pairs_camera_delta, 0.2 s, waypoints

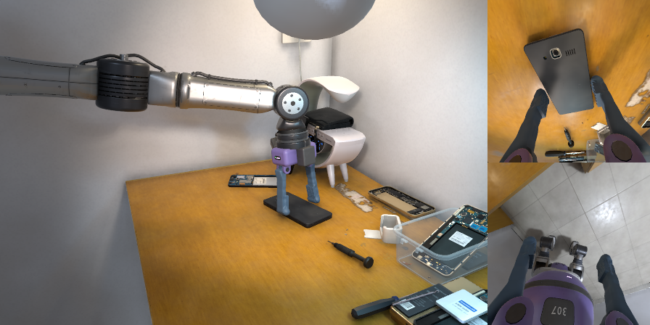R -257 92 295, 3 94 35, -44 33 -84, 100. L 115 82 863, 12 97 23, 80 -23 55, 72. Camera 407, -3 -94 -35

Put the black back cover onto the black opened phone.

R: position x=+0 y=+0 z=+0 | L: position x=+0 y=+0 z=+0 rotation rx=+0.1 ry=+0.1 rz=+0.3 grip=+7
